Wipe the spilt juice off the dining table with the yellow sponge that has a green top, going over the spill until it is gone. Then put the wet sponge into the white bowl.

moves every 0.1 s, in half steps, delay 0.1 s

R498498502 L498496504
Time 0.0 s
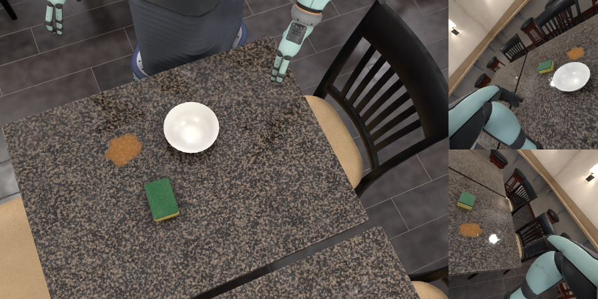C569 R427733425500600500463500407081t513490603i518589604m503590605e376689493 L549738402500600500537500593080t513510603i518411604m503410605e608732463

Le497508490
Le497520484
L500496502e492526475
Le489530471
R498496504e498506496 Le487530471
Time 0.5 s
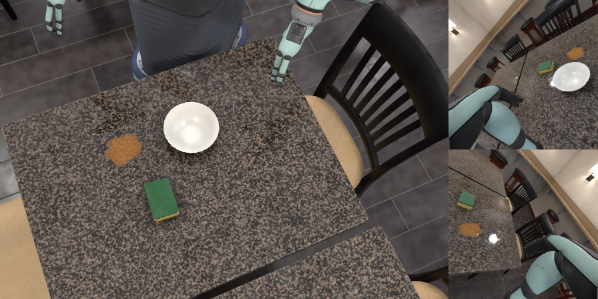C569 R427733425500600500463500407081t513490603i518589604m503590605e376689493 L549738402500600500537500593080t513510603i518411604m503410605e607736460

R498496504e500500498 Le485532469
Re502496500 L496496500e483528469
L481504490498506498500e485516471
L463510471496512496500e483502467
L448516457493516495500e476492460
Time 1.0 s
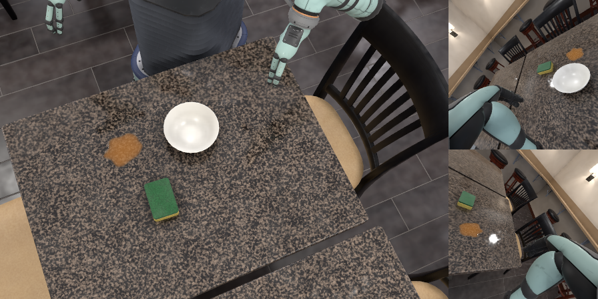C569 R427733426500600500463500407081t513490603i518589604m503590605e376689493 L547739400501600499540500592080t513510603i518411604m503410605e603743452

L435522446493520495500e472488454
L428524440491524495500e465486449
L426526437489524495500e458502442
L428526434489524495500e441530429
L426526435489526495500e427550424
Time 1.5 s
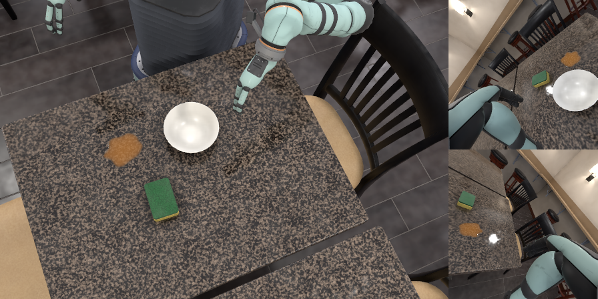C569 R427733426500600500463500407081t513490603i518589604m503590605e376689493 L529746384507600493557502582080t513510603i518411604m503410605e595740439

L422524435489526495500e417552429
L422526437489526495500e412550436
L422526437489524495500e409546446
L422528437489524493500e407542452
L424528437489524493500e406534460
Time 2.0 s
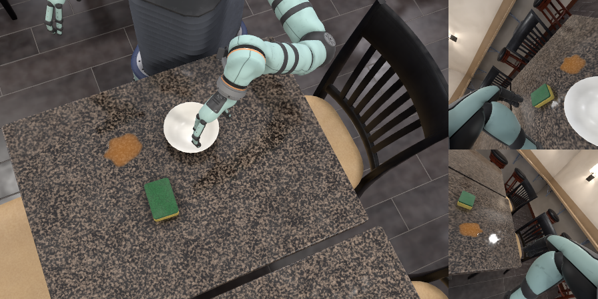C569 R427733426500600500463500407081t513490603i518589604m503590605e376689493 L508754365510598484575503566080t513510603i518411604m503410605e574751422

L426530435489524495500
L426532437489526495500
L428540440489524493500
L435544444489522493500
L443548451491522495500
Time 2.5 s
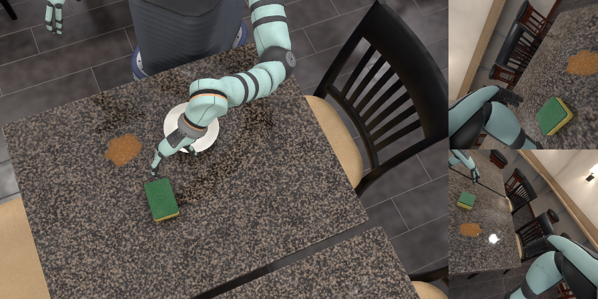C569 R427733426500600500463500407081t513490603i518589604m503590605e376689493 L488764347512596475588501547080t513510603i518411604m503410605e550757413

L458552464492520497500
L474554476492516497500
L487550489494510499500
L496542498496504498500
L500522502
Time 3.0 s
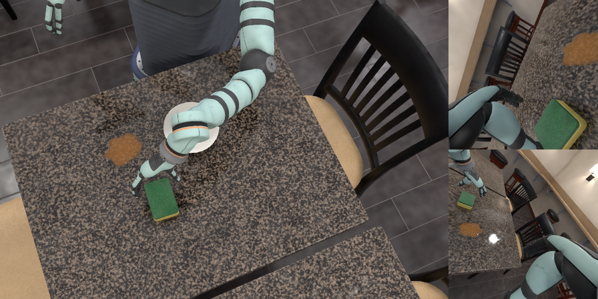C569 R427733426500600500463500407081t513490603i518589604m503590605e376689493 L479778339511594468594500533080t513510603i518411604m503410605e538760413

L502506502
hold
hold
hold
hold
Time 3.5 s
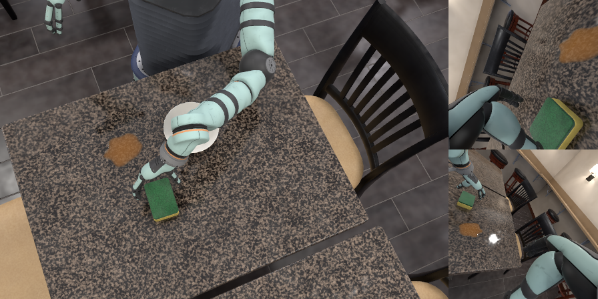C569 R427733426500600500463500407081t513490603i518589604m503590605e376689493 L479780339512594468594500533080t513510603i518411604m503410605e538762414

L500494504
L501492506
hold
hold
hold
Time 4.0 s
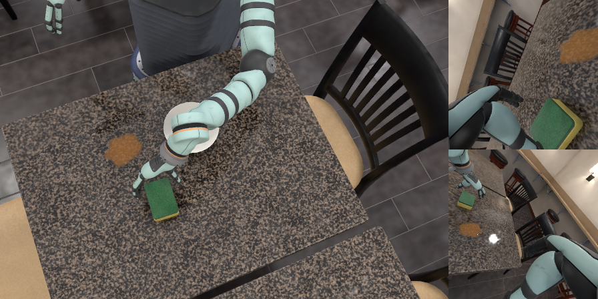C569 R427733426500600500463500407081t513490603i518589604m503590605e376689493 L479780339512594468594500533080t513510603i518411604m503410605e539762414

Le502488496
L500496504500502500500e515474493
Le521466490
Le519464490
Le511468493
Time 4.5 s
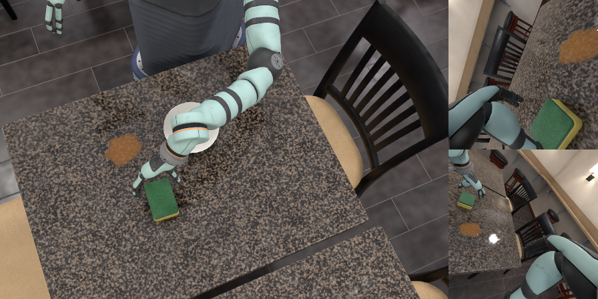C569 R427733426500600500463500407081t513490603i518589604m503590605e376689493 L479780339512594467595500533080t513510603i518411604m503410605e542757412

hold
hold
hold
L500496502
hold
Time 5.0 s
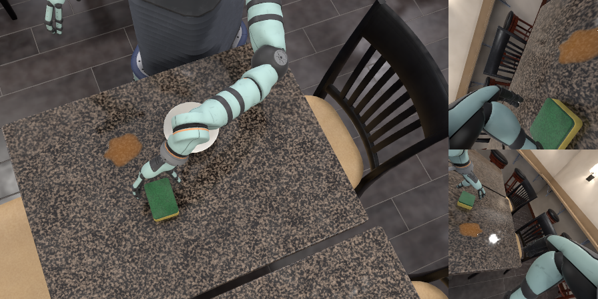C569 R427733426500600500463500407081t513490603i518589604m503590605e376689493 L479780339511594468595500533080t513510603i518411604m503410605e545753412

L500506502t500499500i500501500m500501500
L500530498
L501546494500498500500t500496501i500504501m500505500
L503550492t500492502i500505501m500502500
L503544494t500495501
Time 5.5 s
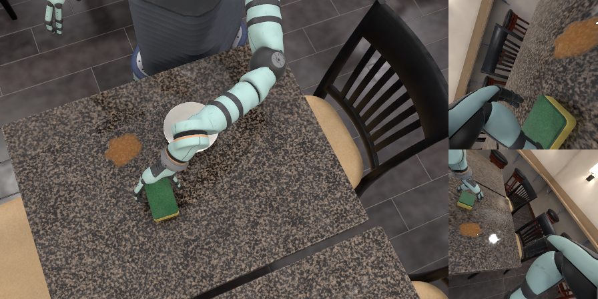C569 R427733426500600500463500407081t513490603i518589604m503590605e376689493 L479788338512594468594500533080t513508604i518414605m503413605e544756412

L503534494m500501500
L504520496t500496501i500502501m500502500
L502508500t499500500i500501500
Lm500501500
Lt500496500i500503500m500501500
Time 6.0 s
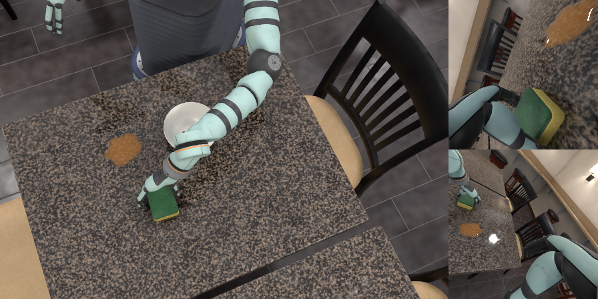C569 R427733426500600500463500407081t513490603i518589604m503590605e376689493 L480795336512594468594500533073t513502605i518418606m503415605e542760413

Lt500498499m500504500
Lt500493499i500507499m500510500
Lt500491499i500510499m500512500
Lt500488500i500510500m500512500
Lt500487500i500513500m500512500
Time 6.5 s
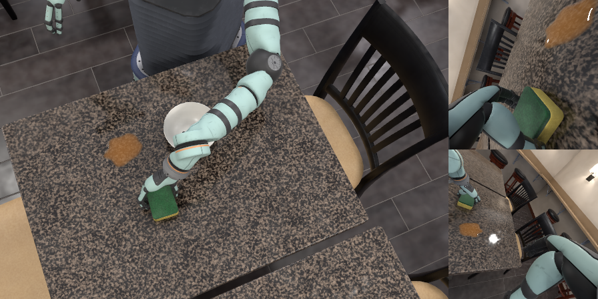C569 R427733426500600500463500407081t513490603i518589604m503590605e376689493 L480795336512594468594500533057t512496604i518426605m504425605e542760413

Lt500492500i500512500m500512500
Lt500497500i500501500m500501500
Lt501492499i500503499m500501499
Lt501490499m500501499
hold
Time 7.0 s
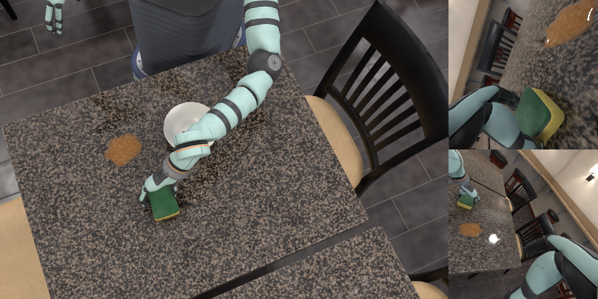C569 R427733426500600500463500407081t513490603i518589604m503590605e376689493 L480795336512594468594500533048t513492604i518432605m503430605e542760413

Lt500492500i500504500
Lt500492500i500505500m500504500
hold
L495488507
L485470513
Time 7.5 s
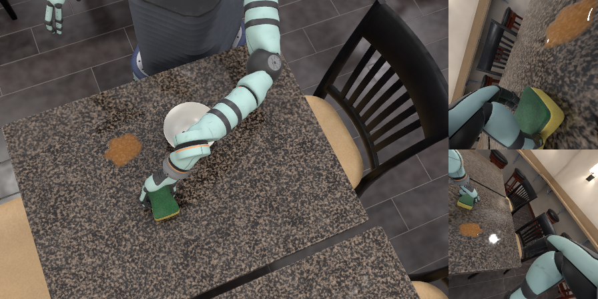C569 R427733426500600500463500407081t513490603i518589604m503590605e376689493 L480795336512594468594500533044t513489604i518433605m504432606e542760413

L470460521
L451466533t500492499
L434478542
L422492549
L420500550i500505499m500504499
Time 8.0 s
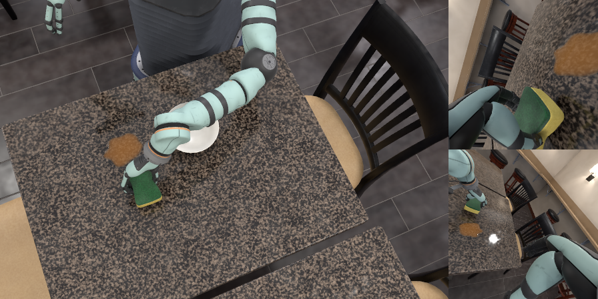C569 R427733426500600500463500407081t513490603i518589604m503590605e376689493 L467788344512594468594500533042t513488604i518433605m504432606e539758412

L428502545
L439500540i500505500
L451500533
L468498523
L487498511
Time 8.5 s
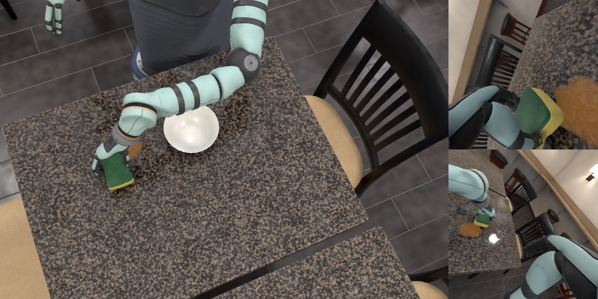C569 R427733426500600500463500407081t513490603i518589604m503590605e376689493 L450789354512594468594500533041t513488604i518434605m504433605e529759413

hold
hold
L502496502
hold
L498504504
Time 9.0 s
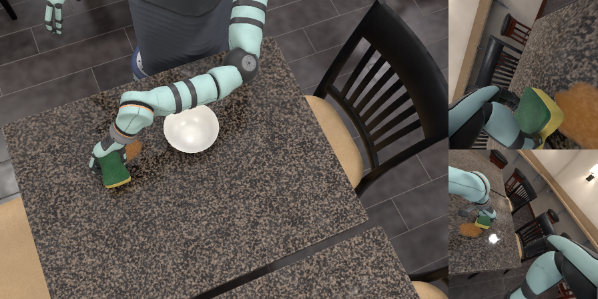C569 R427733426500600500463500407081t513490603i518589604m503590605e376689493 L449789355512594468594500533041t513488604i518434605m504433605e528759413

L495522507
L489532513
L484526526
L482514540
L481504552e500510502
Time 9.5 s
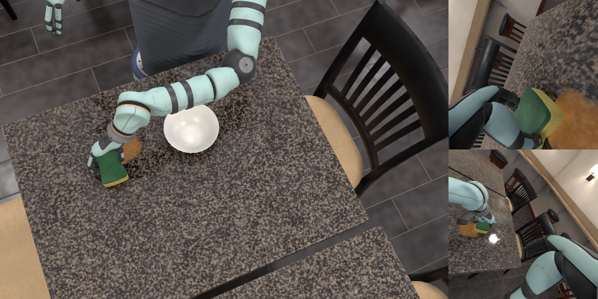C569 R427733426500600500463500407081t513490603i518589604m503590605e376689493 L446796358512594468594500533041t512488604i518434605m503433605e527762414

L481500558e502508502
L479500560
L481500560
L485500558
L496498549
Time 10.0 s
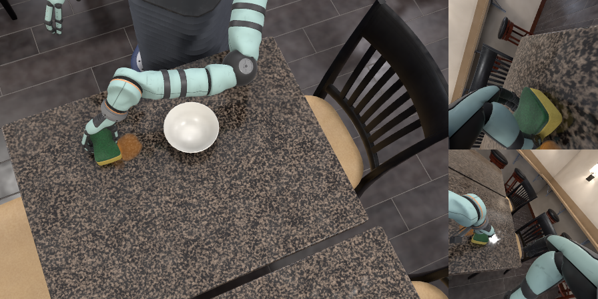C569 R427733426500600500463500407081t513490603i518589604m503590605e376689493 L441796373512594467594500533041t512488604i518435605m503433605e527765415

L515498535
L530500515
L533500491
L531498469t501493500
L528498451
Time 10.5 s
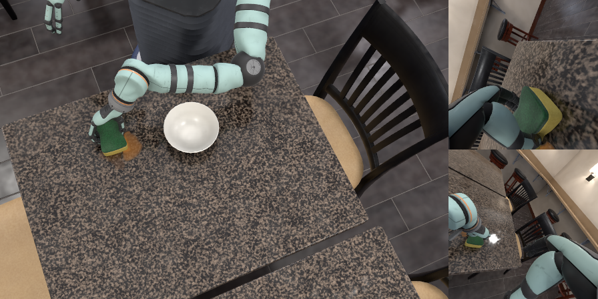C569 R427733426500600500463500407081t513490603i518589604m503590605e376689493 L445796377511594467594500533041t513487604i518435605m503433605e533767415

L525498443
L523498442
L523498444
L527498449
L531498465
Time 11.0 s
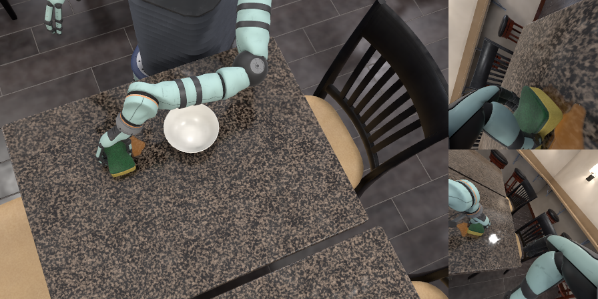C569 R427733426500600500463500407081t513490603i518589604m503590605e376689493 L451796362511594468594500533041t513487605i518435605m504433605e534764414

L535498489
L531500513
L517498533i500505499m500504500
L500498546
L487498555t501493499
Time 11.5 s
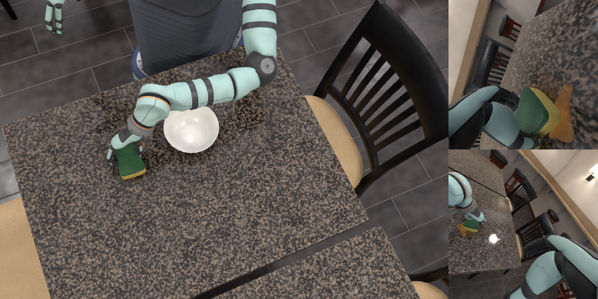C569 R427733426500600500463500407081t513490603i518589604m503590605e376689493 L457796364511594467594500533040t512487605i518435605m503433605e540765415

L479498560
L479500560
L483500558
L491498555
L504498544
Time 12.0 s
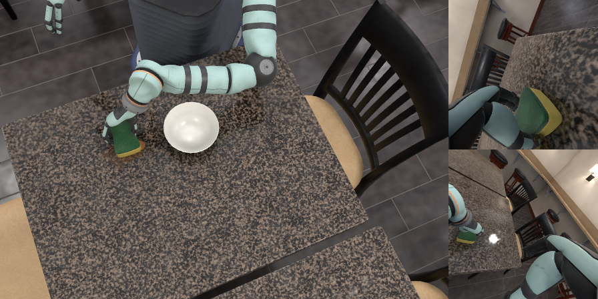C569 R427733426500600500463500407081t513490603i518589604m503590605e376689493 L453796379511594467594500533040t512487604i518436605m503434605e541767416

L520498526
L531500505
L532498481
L528498459
L525500447
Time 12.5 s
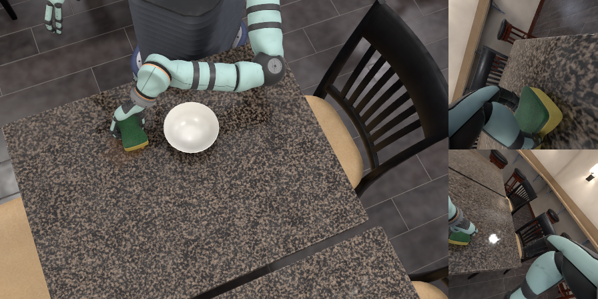C569 R427733426500600500463500407081t513490603i518589604m503590605e376689493 L459796380511594467594500533039t513487604i518435605m503434605e546768417

L523500444
L523498444
L521498446
L520498452
L515498466
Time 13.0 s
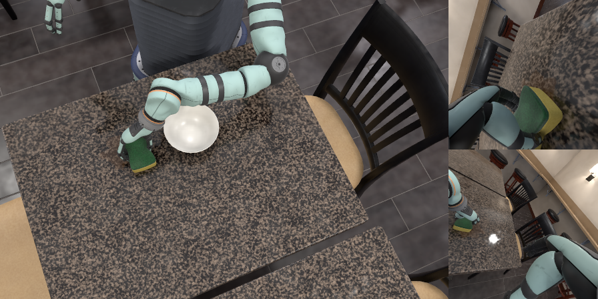C569 R427733426500600500463500407081t513490603i518589604m503590605e376689493 L464796366512594468594500533039t513487604i518435605m504434605e548765416

L506498483
hold
hold
L502478502
L504454504
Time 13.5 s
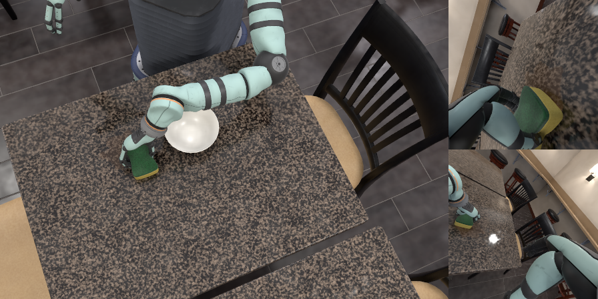C569 R427733426500600500463500407081t513490603i518589604m503590605e376689493 L465796362512594468594500533039t513487604i518435605m504434605e547764415

L507434505
L511422509
L522426518
L534440525
L549460534
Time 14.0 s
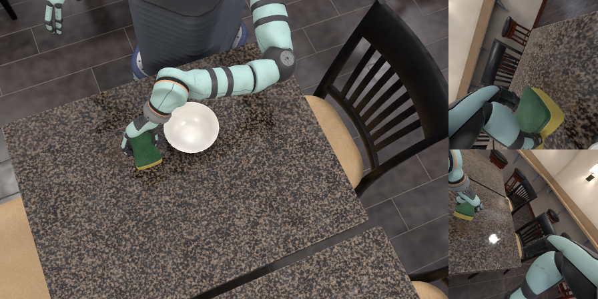C569 R427733426500600500463500407081t513490603i518589604m503590605e376689493 L469779365511594467594500533039t513487604i518435605m503434605e551756413

L564478542
L573494550
L573502552
L567506546
L558506539
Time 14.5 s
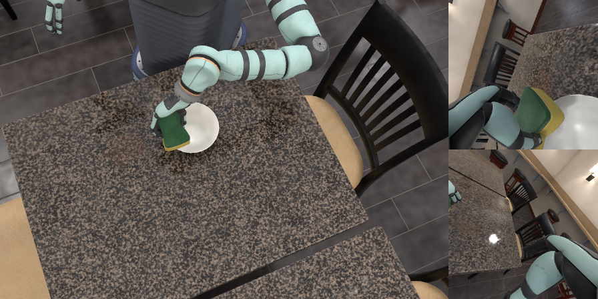C569 R427733426500600500463500407081t513490603i518589604m503590605e376689493 L487775376511594467594501533039t513487604i518435605m503434605e570752419

L547506534
L537504527
L519500514
hold
hold
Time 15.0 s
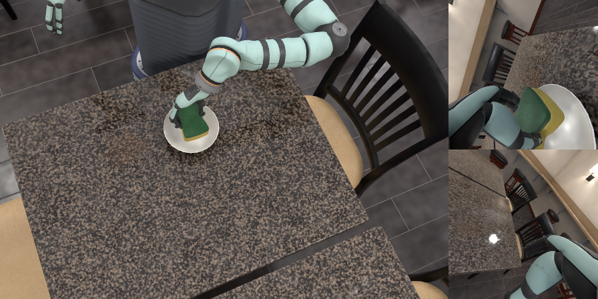C569 R427733426500600500463500407081t513490603i518589604m503590605e376689493 L497777382511594467594500533039t513487604i518435605m503434605e582748427

hold
hold
L500518504
L501538506
L500542504
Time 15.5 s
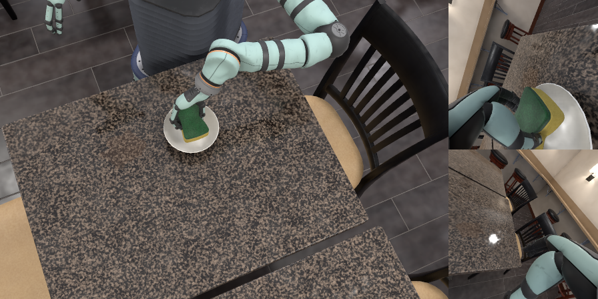C569 R427733426500600500463500407081t513490603i518589604m503590605e376689493 L497780383511594468594500533039t513487604i518435605m503434605e582749427

L498540502
L500534502
L500522504
L500510504
hold
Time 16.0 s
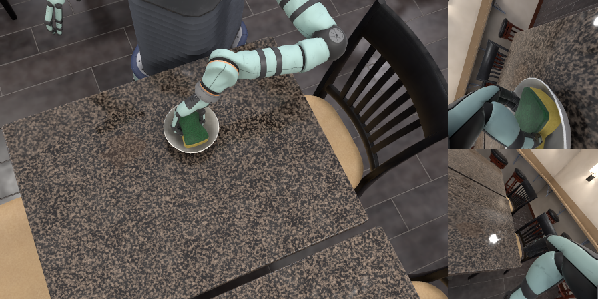C569 R427733426500600500463500407081t513490603i518589604m503590605e376689493 L497790383511594468594500533039t513487604i518435605m503434605e583755429

hold
hold
Lt500495500i500502501m500501500
Lt500504501i500494501m500494500
Lt500514501i500485501m500486500
